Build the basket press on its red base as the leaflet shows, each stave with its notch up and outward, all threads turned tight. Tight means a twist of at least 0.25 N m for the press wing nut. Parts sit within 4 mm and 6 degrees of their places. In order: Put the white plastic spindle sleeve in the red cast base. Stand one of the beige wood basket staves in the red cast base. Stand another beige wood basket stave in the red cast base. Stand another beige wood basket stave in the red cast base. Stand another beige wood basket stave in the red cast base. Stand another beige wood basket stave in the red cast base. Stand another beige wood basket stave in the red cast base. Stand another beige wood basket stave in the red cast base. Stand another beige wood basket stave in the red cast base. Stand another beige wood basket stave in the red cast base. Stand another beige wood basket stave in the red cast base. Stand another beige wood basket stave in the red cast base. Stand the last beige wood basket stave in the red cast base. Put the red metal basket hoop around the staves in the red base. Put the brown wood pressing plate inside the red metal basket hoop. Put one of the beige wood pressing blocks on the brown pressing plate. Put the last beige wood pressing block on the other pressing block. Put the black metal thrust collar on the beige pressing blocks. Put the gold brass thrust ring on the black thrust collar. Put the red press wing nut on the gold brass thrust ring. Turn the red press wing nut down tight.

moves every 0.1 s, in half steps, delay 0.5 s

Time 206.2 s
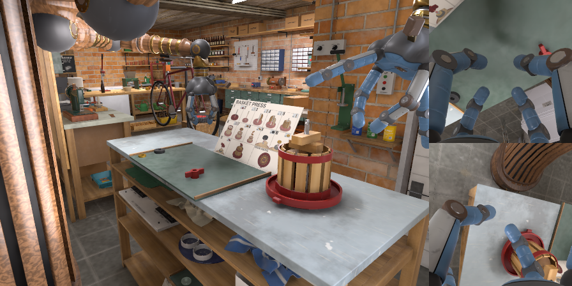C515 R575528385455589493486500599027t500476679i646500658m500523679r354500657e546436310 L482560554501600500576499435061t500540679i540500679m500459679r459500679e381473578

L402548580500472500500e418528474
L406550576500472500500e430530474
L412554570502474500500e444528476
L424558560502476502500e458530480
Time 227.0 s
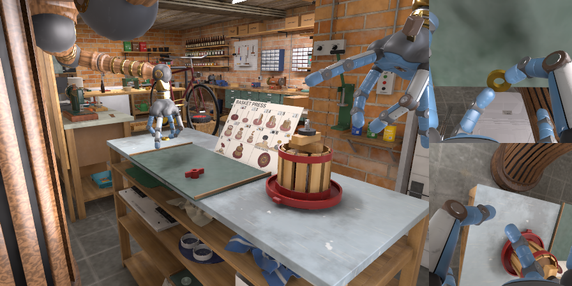C515 R575528386456589493486501599027t500476679i646500658m500523679r354500657e546436310 L450577556500600500599500486028t500522662i617500676m500474662r384500677e348489571

L584466444500500500500
L584468444e616496500
L584468444e612498494
L584468444e610496488
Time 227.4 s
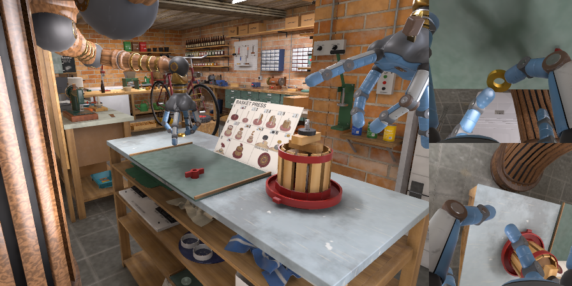C515 R575528386456589493486501599027t500476679i646500658m500523679r354500657e546436310 L469571543499600500599501486028t500522662i616500677m500474662r384500677e371488577

L582468444e608494482
L582468444
L584468444
L584468444
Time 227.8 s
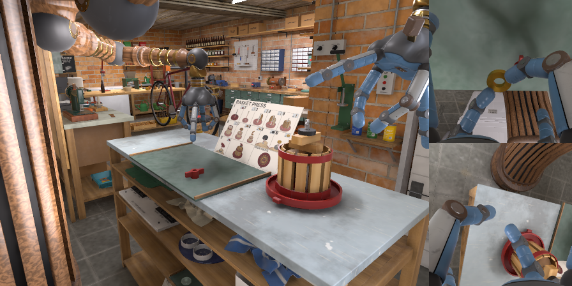C515 R575528386456589493486501599027t500476679i646500658m500523679r354500657e546436310 L489564531499600501599501487028t500522662i616500677m500474662r384500677e396487577

L582466444
L582466444
L584468444
L582468444500500500500
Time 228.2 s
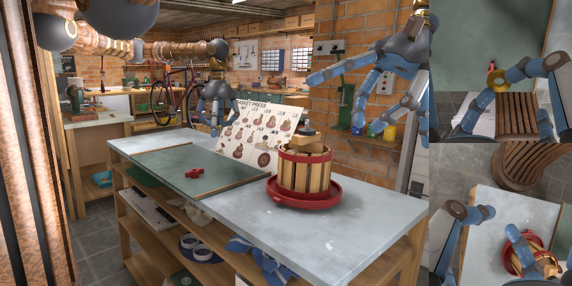C515 R575528385456589493486501599027t500476679i646500658m500523679r354500657e546436310 L508557519499600500599501487028t500522662i616500677m500474662r384500677e420484573

L582466446m498506497
L582466444e584492438
L582466444e580492434
L582468444
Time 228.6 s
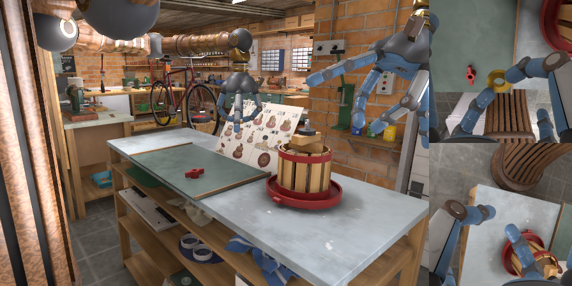C515 R575528385456589493486501599027t500476679i646500658m500523679r354500657e546436310 L527550506498600500599502487028t500522662i616500677m500474662r384500677e441479563

L584468446
L582474446
L578486448
L572500452
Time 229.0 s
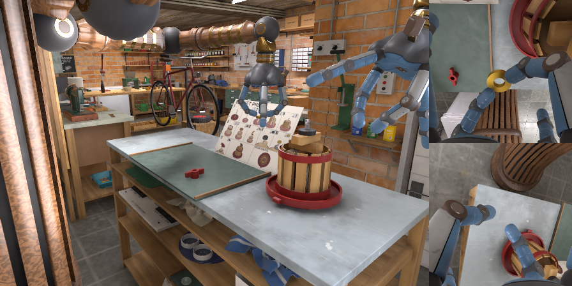C515 R576528385456589493486501599027t500476679i646500658m500523679r354500657e546435310 L549542492497600500599503487028t500522662i616500677m499474663r384500677e460476550

L556508462
L536508476
L516504490
hold
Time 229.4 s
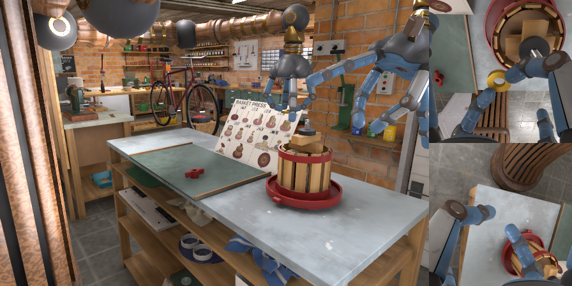C515 R576528385456589493486501599027t500476679i646500658m500523679r354500657e546435310 L566538481497600500599503487028t500522662i616500677m499474663r384500677e476472532

hold
hold
hold
hold
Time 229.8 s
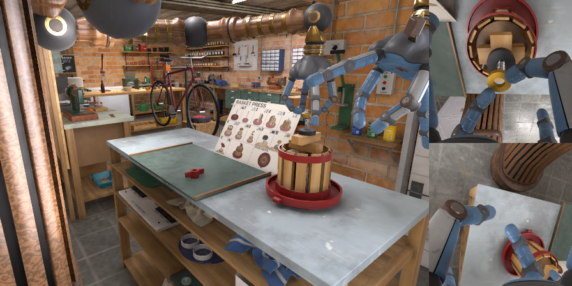C515 R576528385455589493486501599027t500476679i646500658m500523679r354500657e546435310 L575540475497600500599503487028t500522662i616500677m499474663r384500677e482472521

hold
L494498500
hold
hold
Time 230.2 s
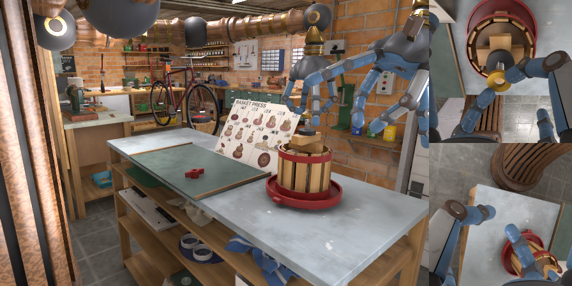C515 R575528386456589493486501599027t500476679i646500658m500523679r354500657e546435310 L575540475498600501599502487028t500522662i616500677m499474663r384500677e482472522

hold
hold
L498502500
L498506500502500502500
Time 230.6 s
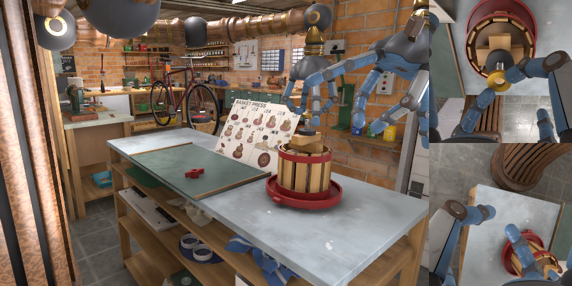C515 R575528385455589493486501599027t500476679i646500658m500523679r354500657e546435310 L575540475498600501599502487028t500522662i616500677m499474663r384500677e482472522

L498512500
L496516500
L496518502
L496522502
L496528500
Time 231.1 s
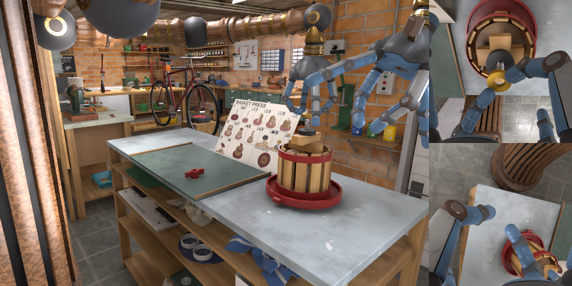C515 R575528385456589493486501599027t500476679i646500658m500523679r354500657e546435310 L575540475498600501599502487028t500522662i616500677m499474663r384500677e483473521

L496530500
L496522500
L496512500
hold
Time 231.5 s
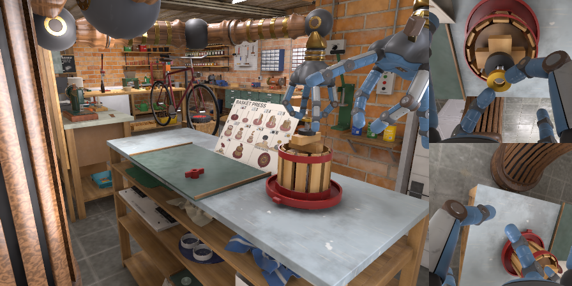C515 R575528385455589493486501599027t500476679i646500658m500523679r354500657e546435310 L575545475497600501599503487028t500522662i616500677m499474663r384500677e483475521

hold
hold
hold
hold
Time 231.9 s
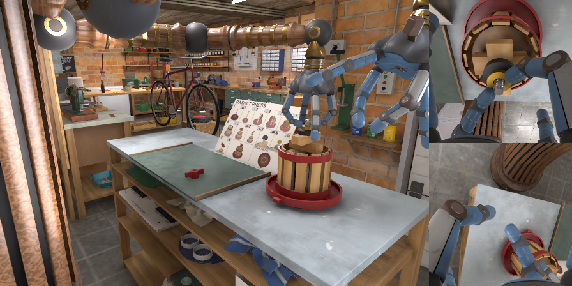C515 R576528385456589493486501599027t500476679i646500658m500523679r354500657e546435310 L575551475497600501599503487028t500522662i616500677m499474663r384500677e483478521

hold
L494496500
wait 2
Lm500505497
L496498500t500498499m500503499
Lt500501500m500501500
Lm500499500
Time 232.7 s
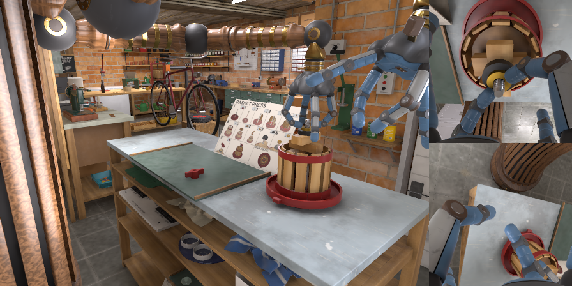C515 R575528385455589493486501599027t500476679i646500658m500523679r354500657e546435310 L575551475497600501599503487028t500522662i616500677m499474663r384500677e483478521

Lt500502500m500498500
Lt500503500m500496500
Lt500509500i514500492m500492501r486500493
Lt500509500i517500491m500493500r479500489
Li517500490r478500487
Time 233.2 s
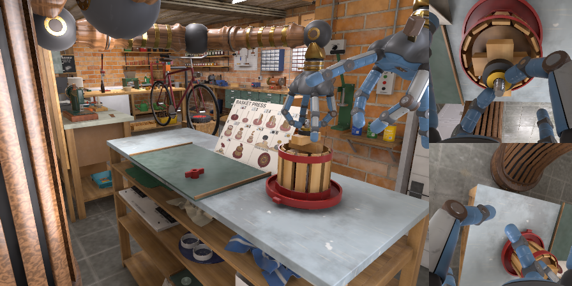C515 R575528385456589493486501599027t500476679i646500658m500523679r354500657e546435310 L575551475497600501599503487029t500523662i616500677m499474663r384500677e483478521

Li515500490m501498499r485500489
Li513500490r490500492
Li511500492r490500492
hold
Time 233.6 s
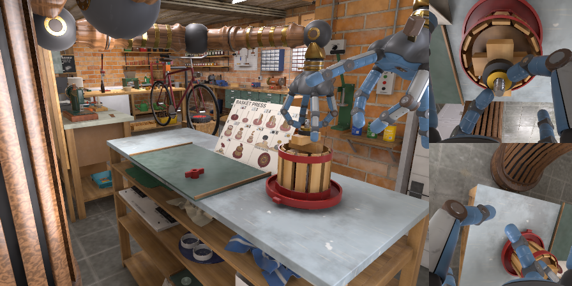C515 R575528385456589493486501599027t500476679i646500658m500523679r354500657e546435310 L575551475497600501599503487043t500530662i626500672m499468663r373500672e483478521

L496490500i503500497r495500496
L496480500i501500499
L494464502
L490448504
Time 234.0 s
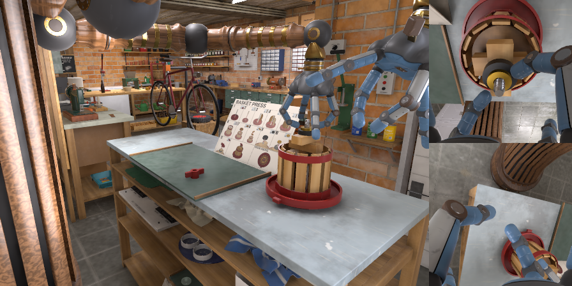C515 R575528385456589493486501599027t500476679i646500658m500523679r354500657e546435310 L575551475497600501599503487047t500533662i643500660m500466662r359500662e483478521

L486440506r498500498
L484446508
L486466506
L492484504
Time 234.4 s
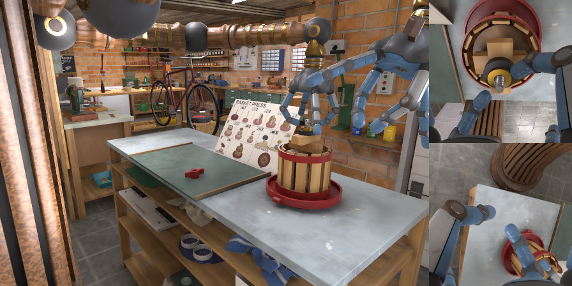C515 R576528385455589493486501599027t500476679i646500658m500523679r354500657e546435310 L575547475498600502599503487047t500533662i646500657m500466662r355500659e482475522

L496496500
hold
hold
Lt500504503i498500502m500497503r499500499
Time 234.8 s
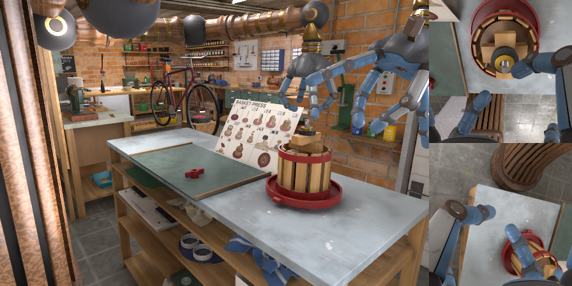C515 R575528386456589493486501599027t500476679i646500658m500523679r354500657e546435310 L573536477498600502599502487047t500533662i646500657m500466662r356500659e481470524

Lt500520513i490500508m500482512r508500506
Lt500544519i477500516m500453520r520500514
Lt500558515i469500519m500437515r524500515
Lt500551505i473500514m500443504r523500511
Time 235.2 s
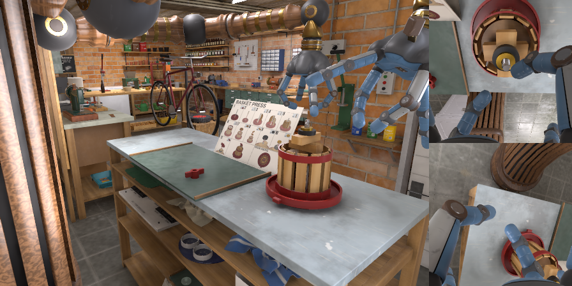C515 R576528385455589493486500599027t500476679i646500658m500523679r354500657e546435310 L573536477497600501599503487047t500533662i646500657m500466662r356500659e481470524

L496498500t500533498m500464496r513500504
Lt500518497r507500501
Lt500509498
Lm500498500
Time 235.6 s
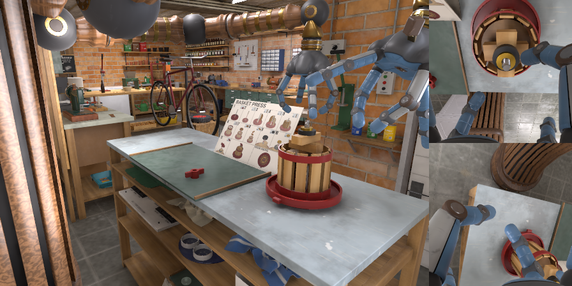C515 R575528386456589493486501599027t500476679i646500658m500523679r354500657e546435310 L573536477497600501599503487128t500573682i627500671m500426682r376500674e481470524

hold
hold
L448494520500502500500t500492500i494500500m500507500r506500500e472510542
L398490540t500487500i488500500m500512500r511500500
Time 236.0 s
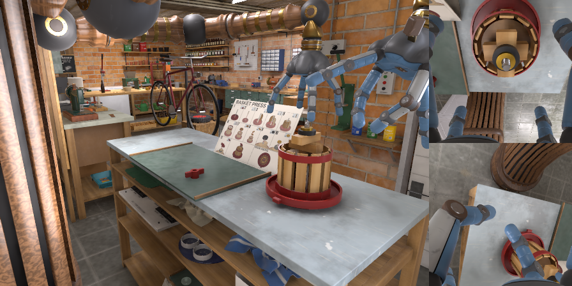C515 R575528385455589493486501599027t500476679i646500658m500523679r354500657e546435310 L573536477497600501599503487195t500609679i611500679m500391679r390500679e481470524

L374492552500502498500i488500500m500511500r511500500
L372500550498502500500t500492500i488500500m500511500r510500499
L376524546498502502500t500495500i488500500m500511500r510500499
L384546544t500495500i488500500m500511500r510500500
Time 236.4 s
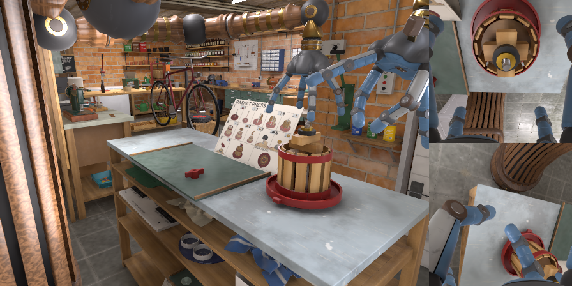C515 R576528385455589493486500599027t500476679i646500658m500523679r354500657e546435310 L569536478497600502599503486195t500609679i609500679m500391679r391500679e478470528

L390564542498504504500t500495500i488500500m500511500r511500500e418546564
L392572542t500493500i488500500m500511500r512500500e418554556
L390576542500502502500t500493500i488500500m500511500r511500500
L390576542500502500500t500492500i488500500m500511500r511500500
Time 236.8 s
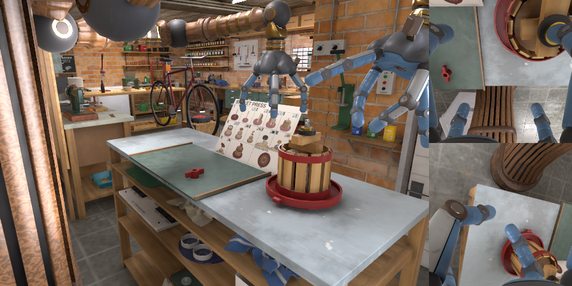C515 R575527386456589493486501599027t500476679i646500658m500523679r354500657e546436310 L542537489500600502599500485169t500595679i593500679m500406679r406500679e459472551

L390576542t500491500i488500500m500511500r512500500
L390576542498502502500t500491500i488500500m500511500r512500500
L394576540t500491500i488500500m500512500r512500500
L400576538500502500500t500491500i488500500m500512500r512500500
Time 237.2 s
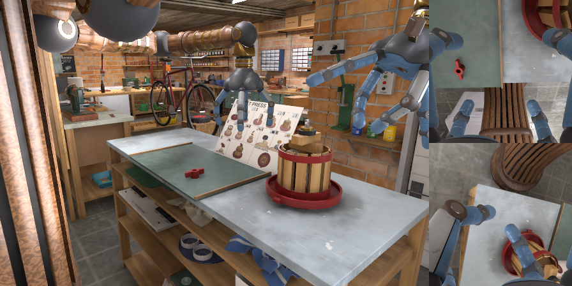C515 R576528385455589493486500599027t500476679i646500658m500523679r354500657e546436310 L519552498499600501598501482148t500587679i579500679m500420679r419500679e439482564

L416580532500504500500t500491500i488500500m500512500r512500500e408544514
L432580526t500489500i488500500m500512500r512500500
L454566516t500488500i488500500m500513500r512500500
L472548510500500500500t500488500i488500500m500513500r512500500
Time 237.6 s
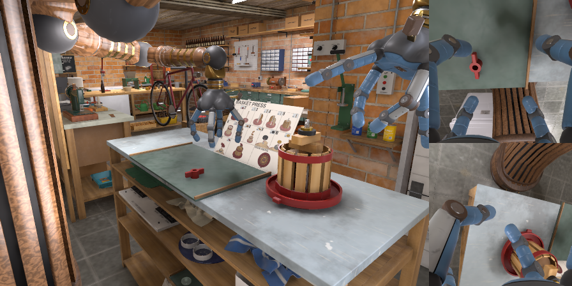C515 R575528386456589493486500599027t500476679i646500658m500523679r354500657e546436310 L496570507500600501598500481124t500577679i565500679m500432679r433500679e415491573

L486524504t500487500i488500500m500513500r512500500
L494506502t500487500i488500500m500513500r513500500
Lt500487500i488500500m500513500r513500500
Lt500487500i494500500m500506500r512500500
